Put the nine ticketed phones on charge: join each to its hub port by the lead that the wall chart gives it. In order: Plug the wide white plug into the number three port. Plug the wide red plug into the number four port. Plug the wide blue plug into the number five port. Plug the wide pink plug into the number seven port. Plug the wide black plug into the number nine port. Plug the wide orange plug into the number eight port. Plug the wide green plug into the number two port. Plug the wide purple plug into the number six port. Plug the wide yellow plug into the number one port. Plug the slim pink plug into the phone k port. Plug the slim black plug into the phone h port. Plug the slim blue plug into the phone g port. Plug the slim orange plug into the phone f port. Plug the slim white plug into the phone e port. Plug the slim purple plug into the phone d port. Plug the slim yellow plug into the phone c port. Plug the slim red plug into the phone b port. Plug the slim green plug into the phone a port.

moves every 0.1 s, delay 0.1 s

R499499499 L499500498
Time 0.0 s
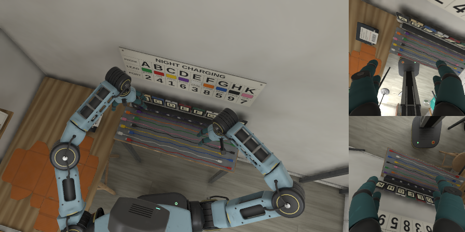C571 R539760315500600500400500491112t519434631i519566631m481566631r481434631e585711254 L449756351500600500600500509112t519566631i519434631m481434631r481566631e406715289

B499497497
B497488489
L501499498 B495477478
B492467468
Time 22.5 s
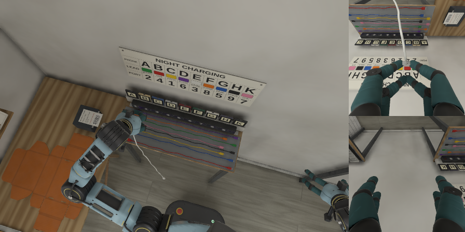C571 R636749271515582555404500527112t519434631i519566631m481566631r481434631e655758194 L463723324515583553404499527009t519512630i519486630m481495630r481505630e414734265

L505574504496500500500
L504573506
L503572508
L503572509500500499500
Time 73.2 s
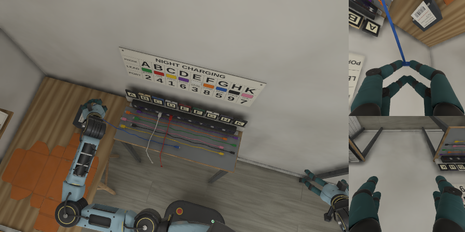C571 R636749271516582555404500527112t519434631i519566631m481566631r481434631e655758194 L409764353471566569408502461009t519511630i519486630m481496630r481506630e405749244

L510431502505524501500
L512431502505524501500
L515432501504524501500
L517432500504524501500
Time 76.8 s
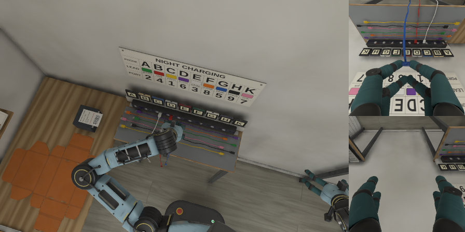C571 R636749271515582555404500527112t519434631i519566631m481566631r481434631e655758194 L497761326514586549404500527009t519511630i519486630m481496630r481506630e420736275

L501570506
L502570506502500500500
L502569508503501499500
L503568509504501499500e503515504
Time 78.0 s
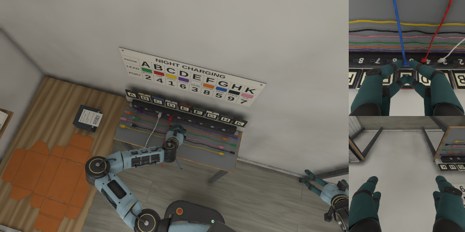C571 R636749271516582555404500527112t519434631i519566631m481566631r481434631e655758194 L502821343519569570404500527009t519511630i519486630m481496630r481506630e424756280

L506525518514501496500
L504517513510501497500
hold
hold
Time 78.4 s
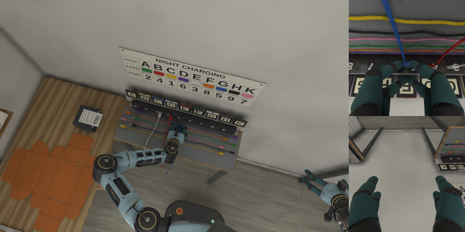C571 R636749271516582555404500527112t519434631i519566631m481566631r481434631e655758194 L504829349523556579404500528009t519511630i519486630m481496630r481506630e428763283

L500501501
hold
hold
hold
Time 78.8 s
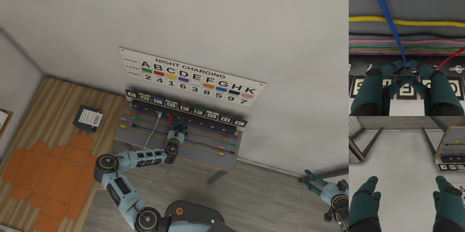C571 R636749271516582555404500527112t519434631i519566631m481566631r481434631e655758194 L504831350524553581404500528009t519511630i519486630m481496630r481506630e429764283

hold
hold
hold
hold
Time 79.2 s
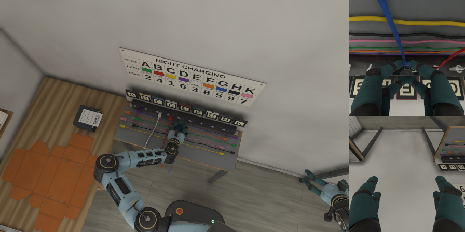C571 R636749271515582555404500527112t519434631i519566631m481566631r481434631e655758194 L504831351524553581404500528009t519511630i519486630m481496630r481506630e429764283

hold
hold
hold
hold
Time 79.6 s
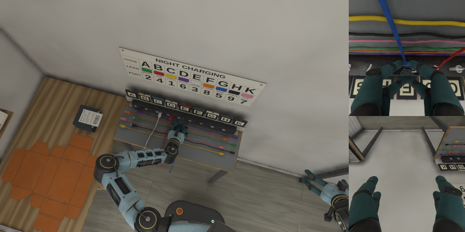C571 R636749271516582555404500527112t519434631i519566631m481566631r481434631e655758194 L504831351524553581404500528009t519511630i519486630m481496630r481506630e429764283

L500498502501499500500
L500497505502499500500e504498504
L501495509503499501500
L501495511504499501500
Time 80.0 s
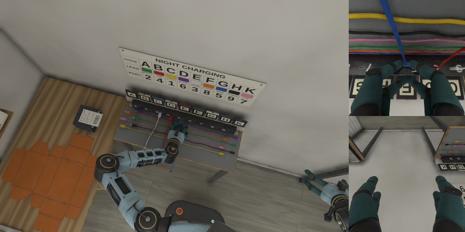C571 R636749271516582555404500527112t519434631i519566631m481566631r481434631e655758194 L505831351523553582404500527009t519511630i519486630m481496630r481506630e429764284

L501496511
L502497510
L502498508501500500500
L501499507
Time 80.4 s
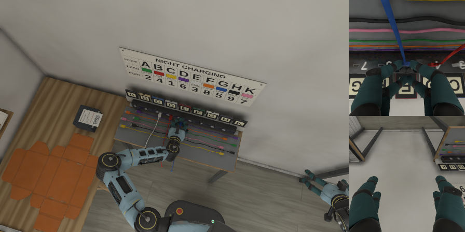C571 R636749271516582555404500527112t519434631i519566631m481566631r481434631e655758194 L505830355522550584404498527009t519511630i519486630m481496630r481506630e431764285

L501499506
L501499506
L501499507
L502499509
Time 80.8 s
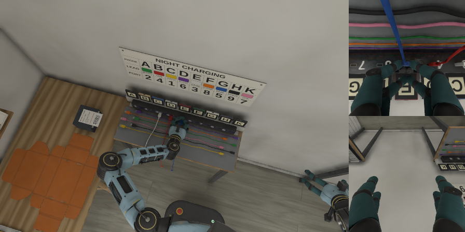C571 R636749270515582555404500527112t519434631i519566631m481566631r481434631e655758194 L506829357522550584404498527009t519511630i519486630m481496630r481506630e432764286

L502499509
L501499510
L501499510
L501499511
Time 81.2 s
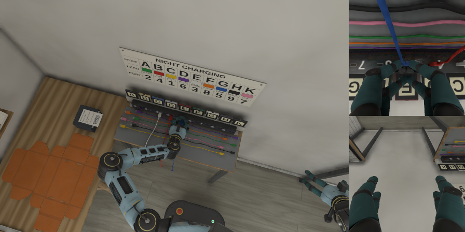C571 R636749270516582555404500527112t519434631i519566631m481566631r481434631e655758194 L506829357522551583404498527009t519510629i519485631m481496630r481506630e432764287

L501499511
L501500512
L500500512
R499500502500500500500 L500500512
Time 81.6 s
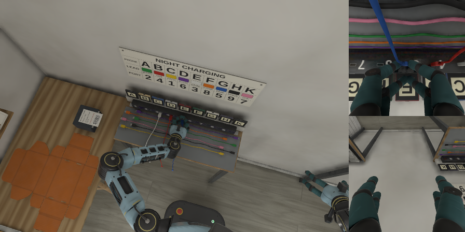C571 R636749270516582555404500527112t519434631i519566631m481566631r481434631e655758194 L507829358522551583404499527009t520509628i519483631m481496630r481506630e433764287

hold
hold
hold
R500500500
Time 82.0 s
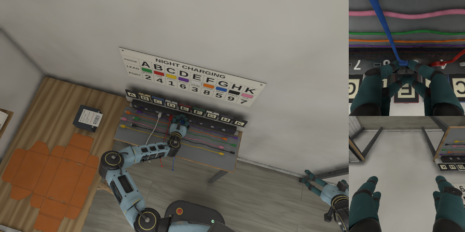C571 R636749270516582555404500527112t519434631i519566631m481566631r481434631e655758194 L507829360522551583404499527009t519508628i519483631m481496630r481506630e433764287

hold
hold
hold
L500499505
